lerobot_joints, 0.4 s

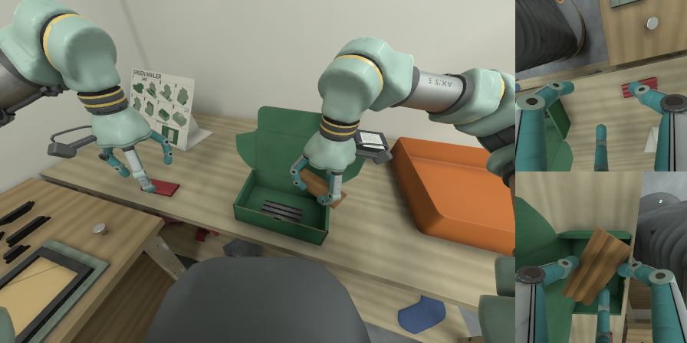R joints 108 36 -81 122 -113 124 93, 385 -142 154, 3 -2 -100, -66 75 -4, 56, tips 0 -44 146, 25 20 143, -25 20 144. L joints 106 51 -74 115 -124 144 103, 401 253 190, 0 0 -100, 0 100 0, 89, tips 0 52 147, 46 -26 147, -45 -26 147. Torso joints 195. Base. Head 0 42. Camera 108 0 457, 74 0 -67, 0 -100 0
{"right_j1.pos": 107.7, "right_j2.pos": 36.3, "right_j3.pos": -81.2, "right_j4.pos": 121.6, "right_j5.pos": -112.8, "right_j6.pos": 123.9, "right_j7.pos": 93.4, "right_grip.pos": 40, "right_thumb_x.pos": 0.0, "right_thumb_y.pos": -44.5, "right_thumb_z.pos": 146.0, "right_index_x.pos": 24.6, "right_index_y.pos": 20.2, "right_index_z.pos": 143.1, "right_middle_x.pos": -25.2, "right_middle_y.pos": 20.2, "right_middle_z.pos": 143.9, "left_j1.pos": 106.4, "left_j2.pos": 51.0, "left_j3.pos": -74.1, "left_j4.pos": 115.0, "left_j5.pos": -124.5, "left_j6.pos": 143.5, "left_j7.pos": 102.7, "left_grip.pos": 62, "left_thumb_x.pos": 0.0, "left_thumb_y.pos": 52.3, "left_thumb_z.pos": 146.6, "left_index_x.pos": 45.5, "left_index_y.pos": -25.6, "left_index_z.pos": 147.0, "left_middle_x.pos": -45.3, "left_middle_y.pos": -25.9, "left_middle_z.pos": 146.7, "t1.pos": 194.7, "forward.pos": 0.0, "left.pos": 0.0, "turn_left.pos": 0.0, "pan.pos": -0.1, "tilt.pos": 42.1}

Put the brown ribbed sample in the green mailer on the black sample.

{"right_j1.pos": 105.2, "right_j2.pos": 30.9, "right_j3.pos": -82.6, "right_j4.pos": 119.5, "right_j5.pos": -112.8, "right_j6.pos": 119.6, "right_j7.pos": 84.1, "right_grip.pos": 29, "right_thumb_x.pos": 0.0, "right_thumb_y.pos": -28.2, "right_thumb_z.pos": 143.2, "right_index_x.pos": 20.5, "right_index_y.pos": 11.3, "right_index_z.pos": 141.1, "right_middle_x.pos": -19.9, "right_middle_y.pos": 11.8, "right_middle_z.pos": 141.3, "left_j1.pos": 106.3, "left_j2.pos": 51.1, "left_j3.pos": -74.2, "left_j4.pos": 114.8, "left_j5.pos": -124.5, "left_j6.pos": 143.5, "left_j7.pos": 102.5, "left_grip.pos": 63, "left_thumb_x.pos": 0.0, "left_thumb_y.pos": 51.7, "left_thumb_z.pos": 147.2, "left_index_x.pos": 45.9, "left_index_y.pos": -25.7, "left_index_z.pos": 147.0, "left_middle_x.pos": -45.3, "left_middle_y.pos": -26.1, "left_middle_z.pos": 147.0, "t1.pos": 194.7, "forward.pos": 0.0, "left.pos": 0.1, "turn_left.pos": 0.0, "pan.pos": 0.1, "tilt.pos": 42.1}
